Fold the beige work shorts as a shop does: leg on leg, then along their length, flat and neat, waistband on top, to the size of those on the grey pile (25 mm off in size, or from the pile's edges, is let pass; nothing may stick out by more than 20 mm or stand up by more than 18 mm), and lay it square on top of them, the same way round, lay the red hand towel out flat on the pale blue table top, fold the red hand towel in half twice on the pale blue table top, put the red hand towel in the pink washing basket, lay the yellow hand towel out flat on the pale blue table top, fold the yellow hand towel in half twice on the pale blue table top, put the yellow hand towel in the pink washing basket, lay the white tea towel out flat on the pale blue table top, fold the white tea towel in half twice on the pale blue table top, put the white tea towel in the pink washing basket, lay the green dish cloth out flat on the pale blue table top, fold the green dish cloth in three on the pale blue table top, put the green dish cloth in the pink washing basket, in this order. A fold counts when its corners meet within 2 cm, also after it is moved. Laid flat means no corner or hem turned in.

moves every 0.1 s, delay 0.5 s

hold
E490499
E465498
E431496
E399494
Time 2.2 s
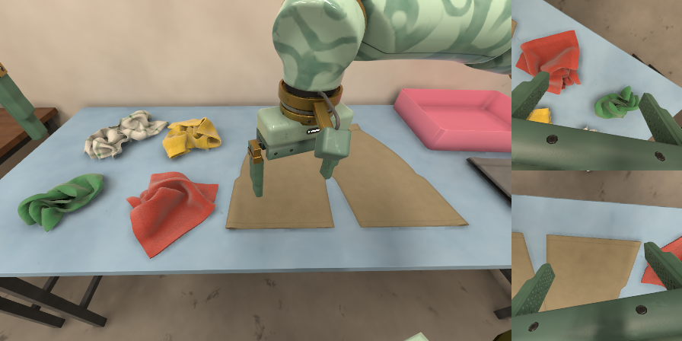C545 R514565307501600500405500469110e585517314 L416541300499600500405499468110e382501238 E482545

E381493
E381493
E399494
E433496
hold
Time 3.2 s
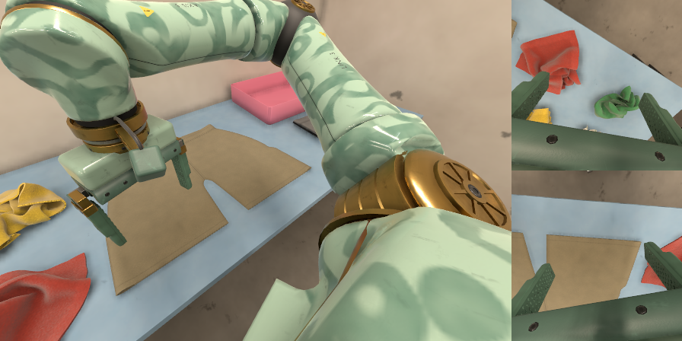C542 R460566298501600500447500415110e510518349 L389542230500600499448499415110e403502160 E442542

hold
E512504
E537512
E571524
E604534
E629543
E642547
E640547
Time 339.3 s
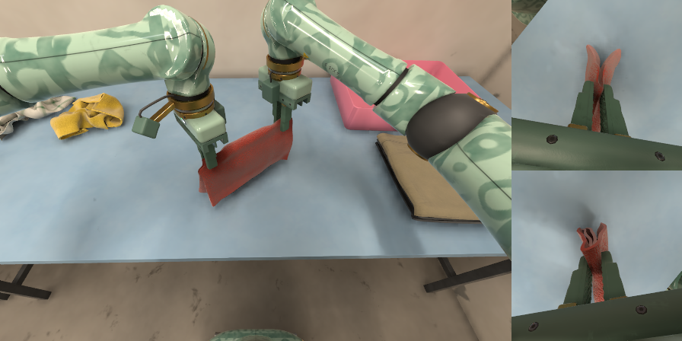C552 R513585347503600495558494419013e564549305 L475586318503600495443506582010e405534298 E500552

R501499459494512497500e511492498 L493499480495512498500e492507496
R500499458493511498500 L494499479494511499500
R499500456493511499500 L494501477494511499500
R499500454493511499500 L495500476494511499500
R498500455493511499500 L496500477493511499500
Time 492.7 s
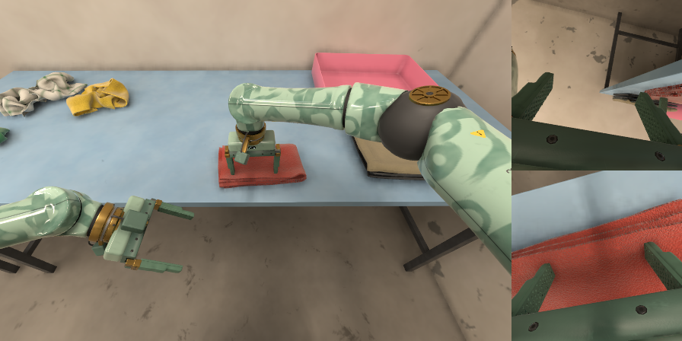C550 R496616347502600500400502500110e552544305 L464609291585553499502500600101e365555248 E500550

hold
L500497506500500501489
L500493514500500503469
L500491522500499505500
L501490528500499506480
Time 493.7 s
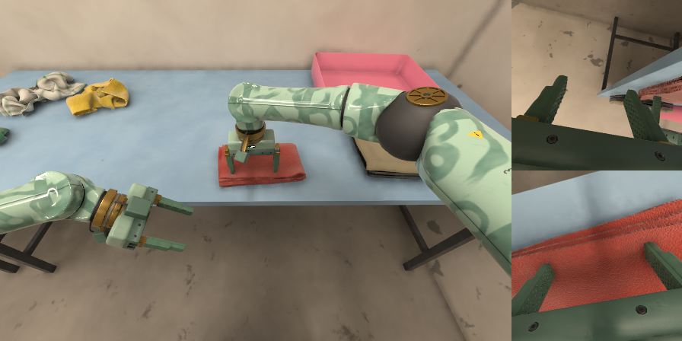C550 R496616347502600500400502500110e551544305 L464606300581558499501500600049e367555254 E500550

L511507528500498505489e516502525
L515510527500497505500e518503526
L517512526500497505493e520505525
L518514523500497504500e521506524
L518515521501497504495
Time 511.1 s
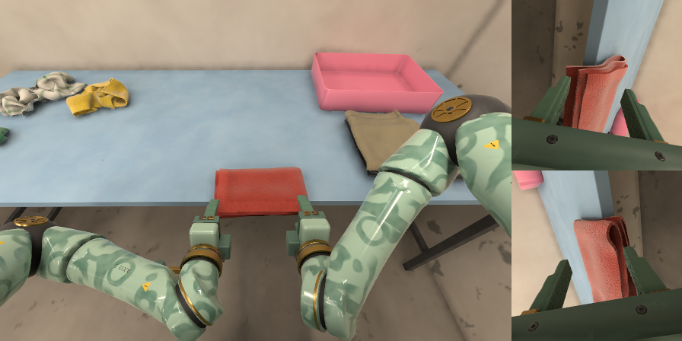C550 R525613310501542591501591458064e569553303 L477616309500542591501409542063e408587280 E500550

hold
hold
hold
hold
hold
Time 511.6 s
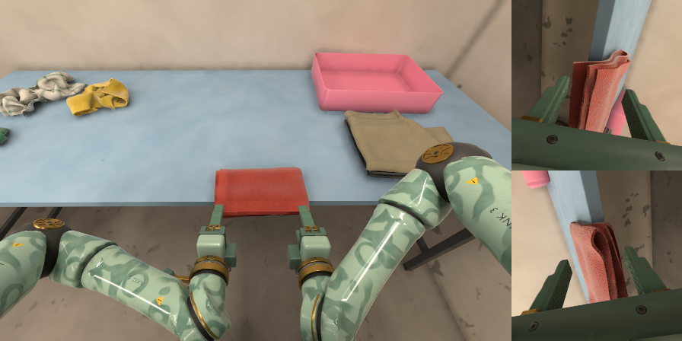C550 R526617308501538593501593462064e573563300 L479618308501537593501407537066e410588280 E500550

L499500501
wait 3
R500503501501500501510 L500503501501500500509
R500507504503500501527e500506499 L500506503503500500527
R501509508505500501500e501508498 L501509506504500500500
R501509511506500501500e500506498 L501509509505500500500
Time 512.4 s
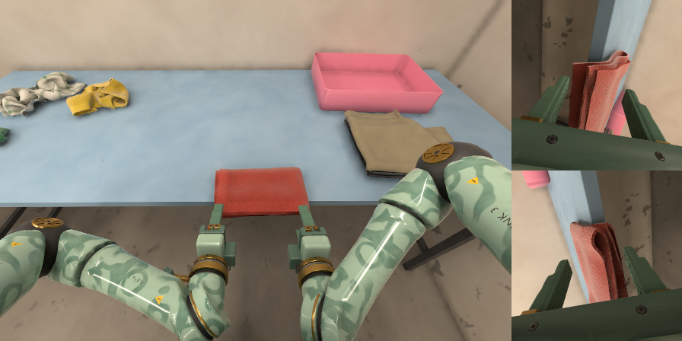C550 R526616309501538593501593462064e573563300 L478618309501537593501407537066e410588281 E500550

R500505514505499500500e497498501 L500506513504500500500
R500503516e496491504 L500503516503500499500
R500501521502500500500e496487505 L500501520502500499500
R501501523e496486505 L500500522502500500500
R500500520501500500500e497488504 L499499520
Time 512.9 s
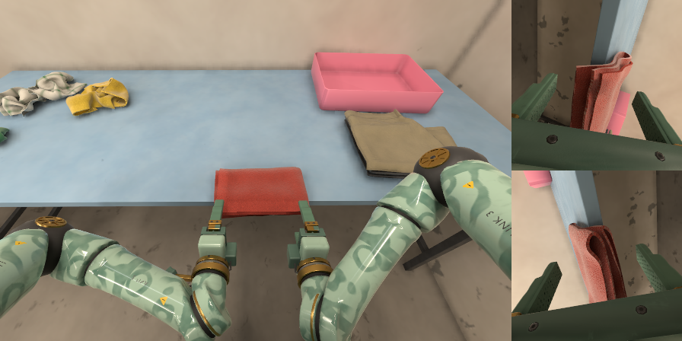C550 R526620312500532595499595468091e573565299 L479621311500532595501405532093e411587281 E500550

R500499514e499492502 L500499516
R500499508 L500499509500500500500
hold
hold
R500499499
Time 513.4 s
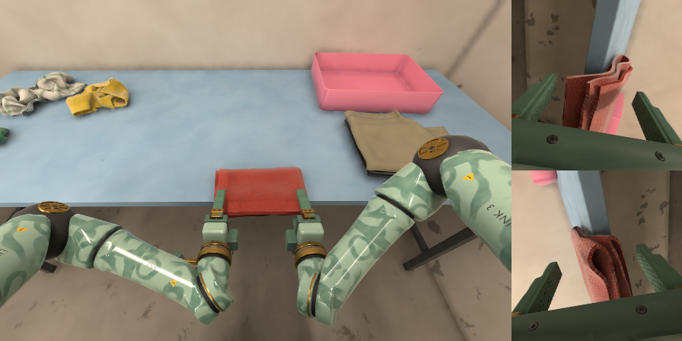C550 R526621322500528596500596472091e571559302 L479622322500528596500404528093e412582287 E500550

R500499499501500500490 L500500499500500500490
R500498499 L500499499
R500498498500500500491e506504498 L500498498500500500490
R500498497499500500500e508505497 L500497498
R501498497499501500490e508505497 L500498498499500500490
R501497498e508504497 L500498498
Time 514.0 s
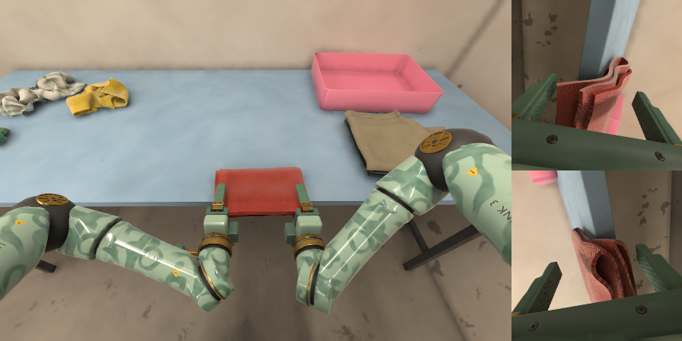C550 R526621324500528596500596472087e571558302 L479622324500528596500404528092e413580288 E500550

R500497498500500500490e507505497 L500497498500499500490
R500498497e507505497 L500497497500499500500
R500498497499500500490e507505497 L500498497499500500490
R500497497e507504497 L500498497
R500498497499500500490e507504497 L500498497499500500490
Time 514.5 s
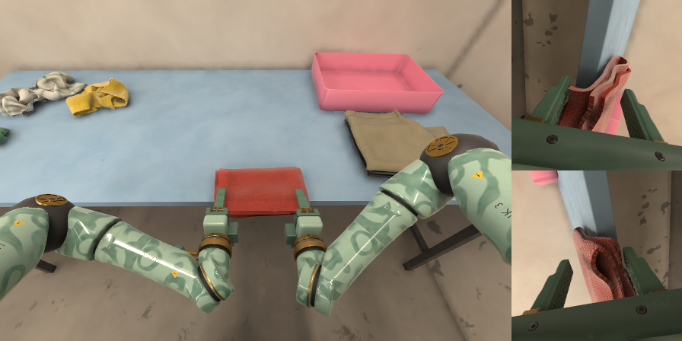C550 R526620324501528596499596472062e574560301 L479622323501529596500404529062e412580288 E500550

R500498497e507505496 L500498497
R500498497499500500497e506505496 L500498497
hold
hold
hold
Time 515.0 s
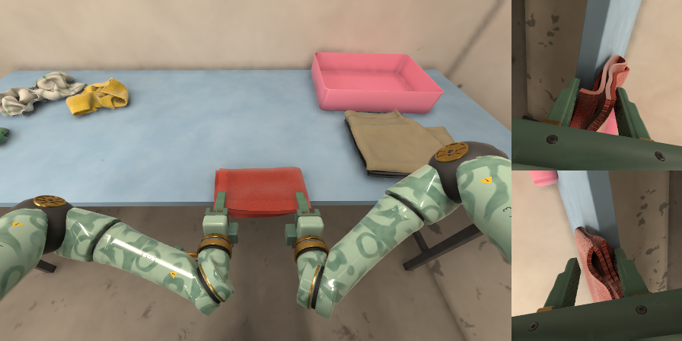C550 R526619322500530596499596470032e578562299 L479620322500530595500405530032e412581287 E500550

hold
hold
R500500499498500500503 L500500499497500500500
R500500499495500499500e504496500 L500500499494500500497
R500501500492500499500e508494500 L500500500492500500509
R500502501490500500500e510492500 L500501500490500500500
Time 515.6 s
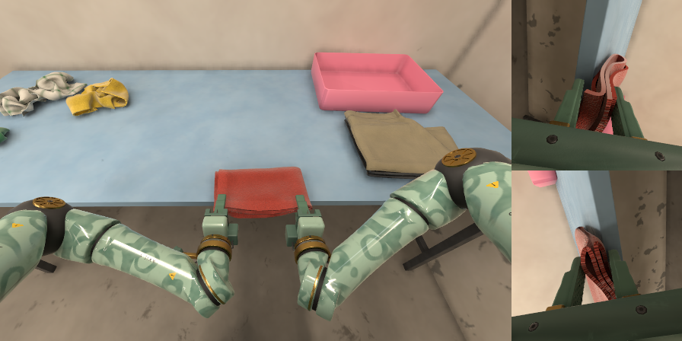C550 R526618322500531595500595469029e580564298 L479620321500530595500405530032e412581287 E500550

R501502500489500500500e511491499 L500501500488500500500
R501501499489500500500e511491499 L500500500488500499500
R500500499489500500497 L500500499488500499500
R500499500488500500508 L500500499488500500500
R500499500488500500490 L500499499488500500500
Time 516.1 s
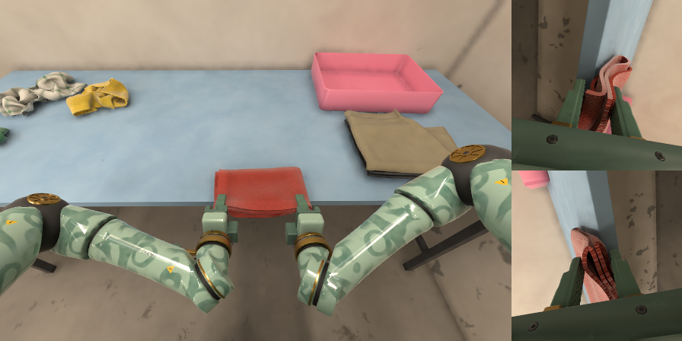C550 R526619322501541591500591459032e583561298 L478620321500541591500409541031e410579288 E500550

R501499499488500500500 L500498499488500500500e497487506
R500499499488500500500 L500498499488500500500
R500499499488500500509 L500499499488500500500
R501499499488500500500 L500499499489500500500
R501499499488501499500 L500499499489500500500
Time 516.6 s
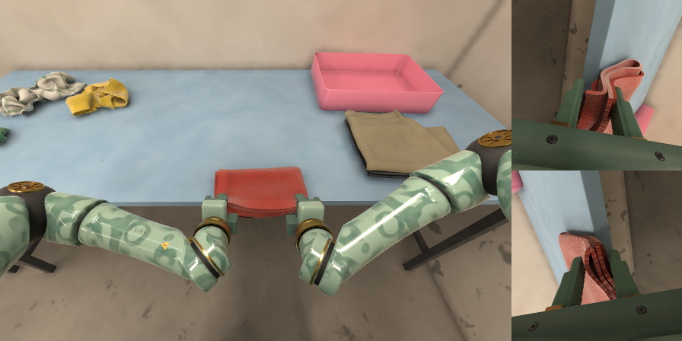C550 R526619321500559581500581441029e586554299 L479621321500560580500420560032e408573290 E500550

R501499499488501499500 L500499499488500500500
R500498499489500500500 L500498499488499499500
R501499499489500500500 L500498499488499499500
R501499499488500500500 L500498498488500500500
R500498499488500500500 L500498498488500500500e500488504
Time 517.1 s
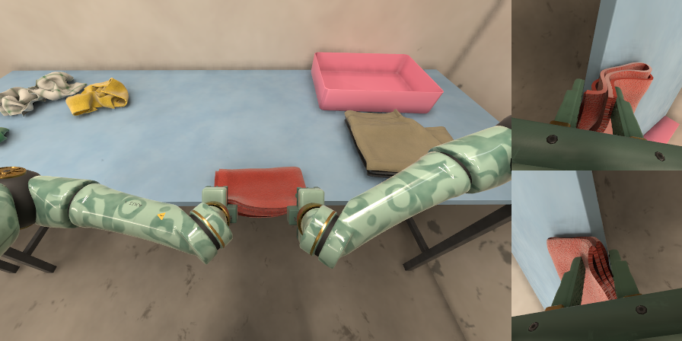C550 R526619321500575566500566425031e589545299 L478620321500575566501434575032e407568292 E500550

R500498499488500500500 L500499499488500500500
R501498499488500500500 L501498499488500500500
R501499499489500500500 L501498498489500499500
R500499499491501500500 L500498499491500499500
R500499499493501500500 L500498499493500500500
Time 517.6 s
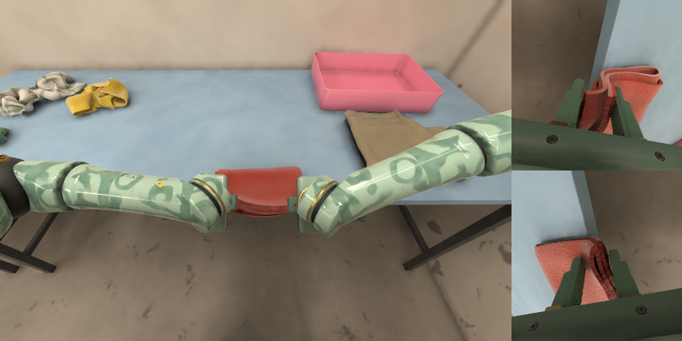C550 R526618320500587549500549413031e591539298 L478619320500588548500452588032e406562294 E500550

hold
R500499499 L500500499
R500499499
hold
hold
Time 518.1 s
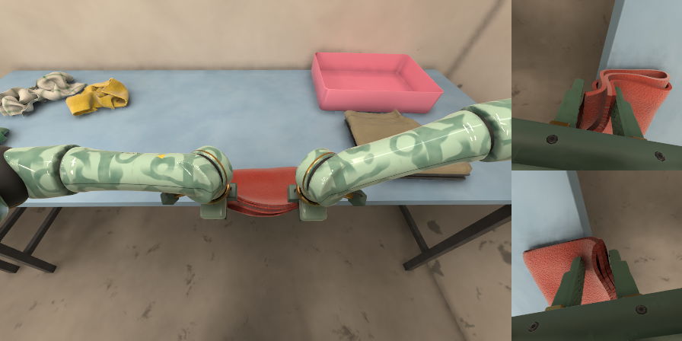C550 R526617320500595532500532405031e592536298 L479619320500595531500469595032e406559295 E500550

R500499500500500500495 L500498499
R500498501500500500490 L500496498
R500497502 L500495498
R500497502500500500495 L500495498500500500496
R500498502 L500495499
R500498502500500500493 L500495500500500500493
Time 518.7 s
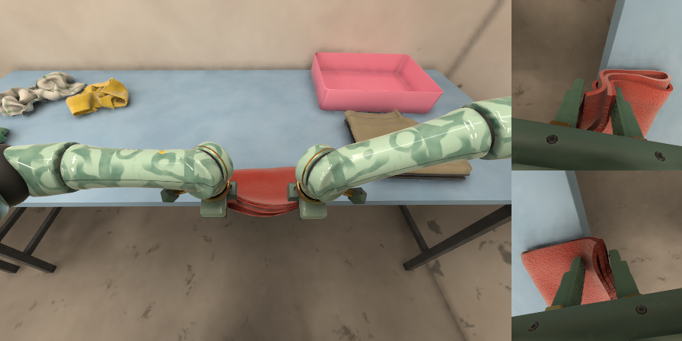C550 R526617320500595531500531405026e592536298 L479618320500595530500470595032e406559295 E500550

R500498501 L500496501
R500498501500500500494 L500496501500500500495
R500499500500500500494 L500497501
R500499500500500500495 L500497501
R500500500500500500495
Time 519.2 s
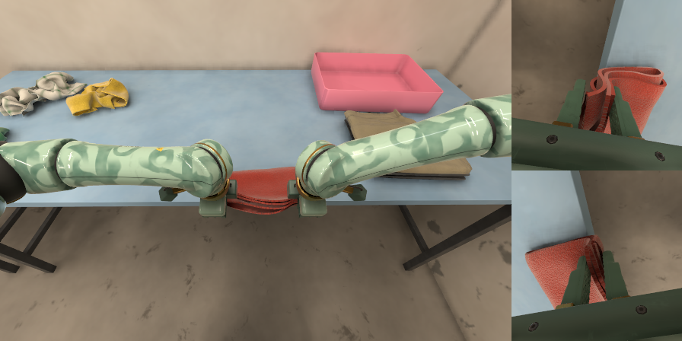C550 R526616321500595531500531405012e592536298 L479616319500595530500470595025e406557296 E500550

R500500500500500500495
hold
hold
hold
hold
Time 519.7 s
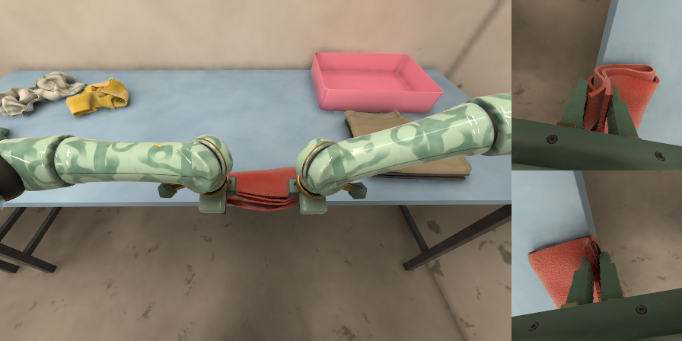C550 R526615322500595531500531405009e592535298 L478615320500595530500470595024e406556296 E500550

L500499502500500500511
L500498504500500500522
L500497506
L500497506
hold
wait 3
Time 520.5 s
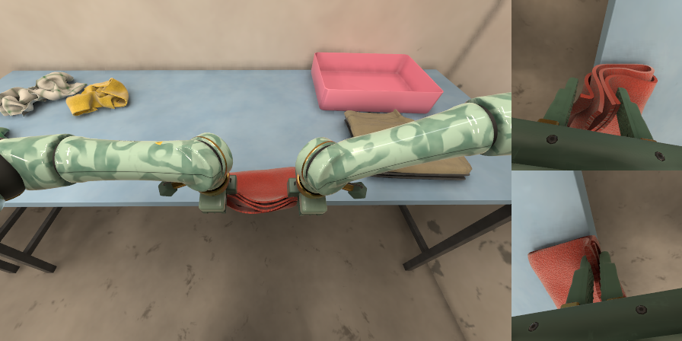C550 R526616322500595531500531405009e592535298 L479615321500595530500470595046e406556296 E500550

L500498499
L500496499
L500495498
L500495498
L500495498
L500495498
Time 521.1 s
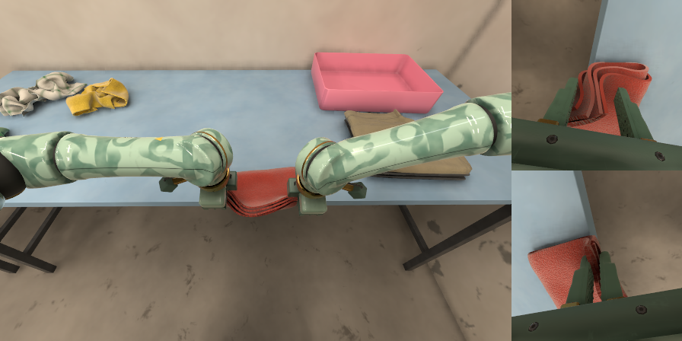C550 R526616322500595531500531405009e592535298 L479614322500595530500470595046e406556296 E500550

hold
hold
hold
L500502501500500500503
L500505501501500500506
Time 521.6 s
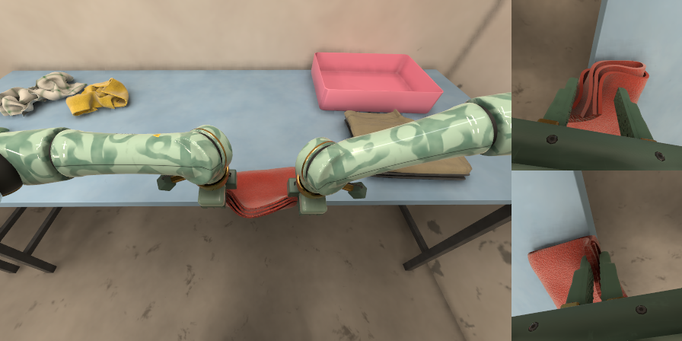C550 R526616322500595531500531405009e592535298 L479612322500595531500469595046e406554297 E500550

L501508502502500500500
L501510501502500500504
L501511501502500500500
L501511501503500500506
L500511501504500500500
L501510500506500500505
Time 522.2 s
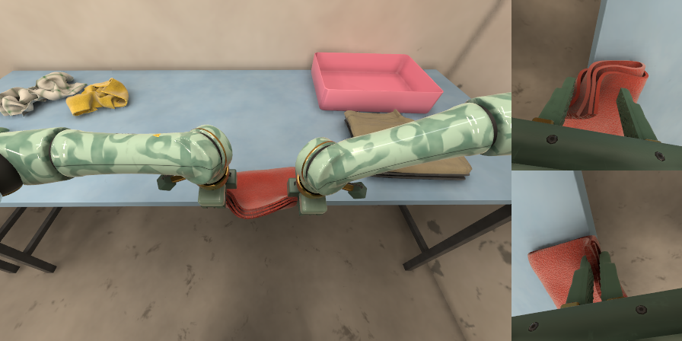C550 R526616322500595531500531405009e592535298 L479613322500595531500469595052e406555296 E500550

L501510499508500500500
L501509498508500500503
L501508497506500500500
L501505497505500500500
L501503498
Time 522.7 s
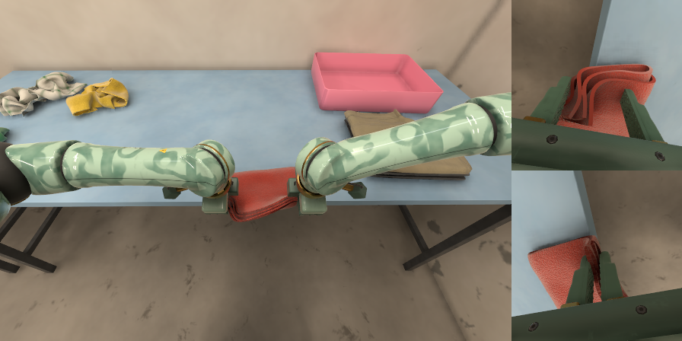C550 R526616322500595531500531405009e592535298 L479619323500593536500464593067e407560295 E500550

hold
hold
hold
L500502499502500500503
L499505499506500501508
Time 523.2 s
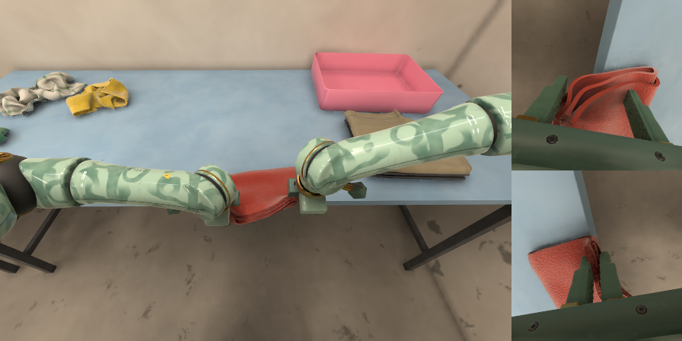C550 R526616322500595531500531405009e592535298 L480622322500588547500453588070e408564294 E500550

L499508499509500501500
L499509500512500500505
L499510500513501500500
L499509500513500500505
L499509500513500501500
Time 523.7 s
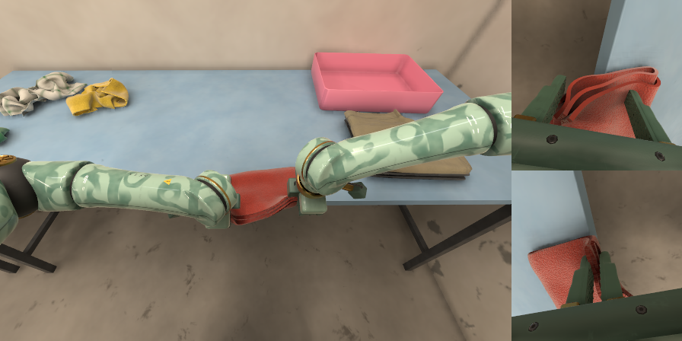C550 R526616322500595531500531405009e592535298 L480624322500586551500449586079e408565294 E500550

L500507501513500501504
L500505500512500500500
L500503501512500500500
L499502502508500500500
L499501504504500500500
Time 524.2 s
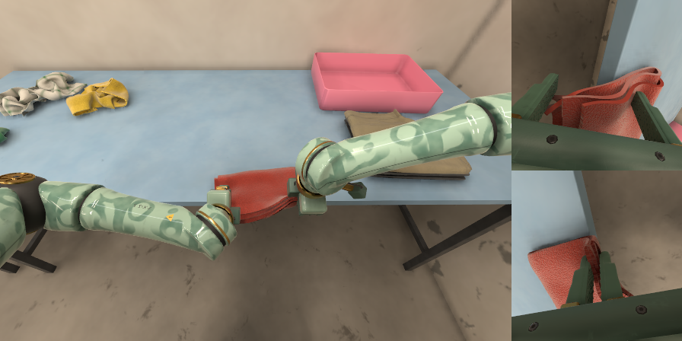C550 R526616322500595531500531405009e592535298 L480627322500571570500430571090e409573291 E500550

L499501507
L499501511
L499500516e501489507
L498500518e502488508
L499500515
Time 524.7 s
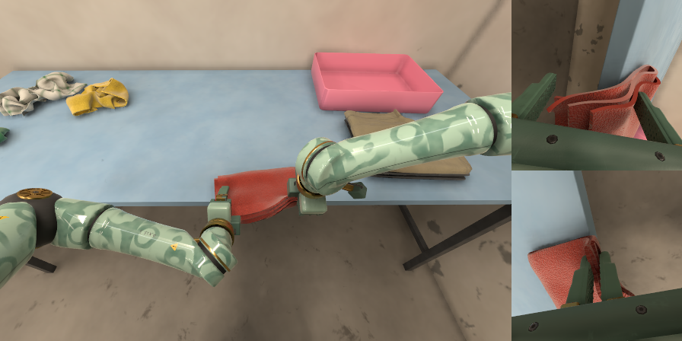C550 R526616322500595531500531405009e592535298 L480628323500558582500418558094e410577289 E500550

L499500511
hold
hold
hold
hold
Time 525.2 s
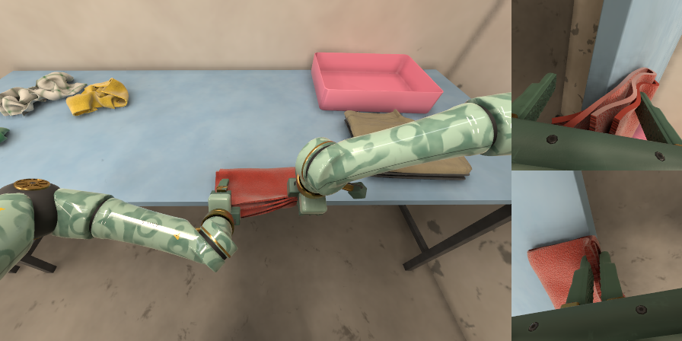C550 R526616322500595531500531405009e592535298 L479628331500557582500418557094e410573291 E500550

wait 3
L501496498502500500500
L501491495504500500500
L502489490506500500500
L502489486508500500500
L502491483510500500500
L502493481511500500500
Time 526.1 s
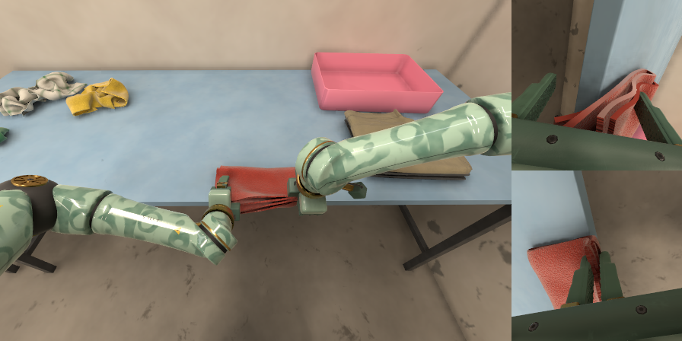C550 R526615322500595531500531405009e592535298 L479628332500557582500418557094e410573291 E500550

L502495479511500501500e504518489
L501497477510500501500e504518488
L501498479509500500500e503516488
L500498484507500500500
L500498492
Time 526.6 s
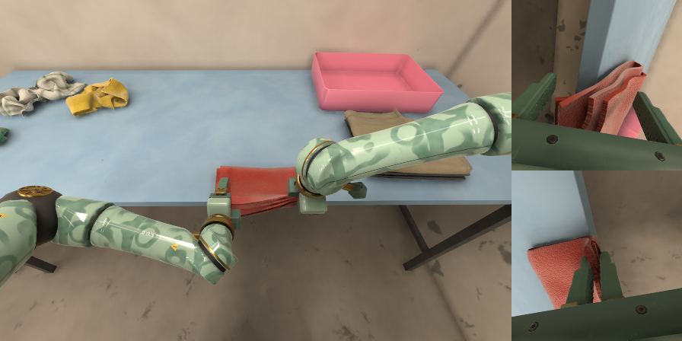C550 R526615322500595531500531405009e592535298 L480623325500545589500411545094e410580287 E500550

hold
L500500500
hold
L500500499
hold
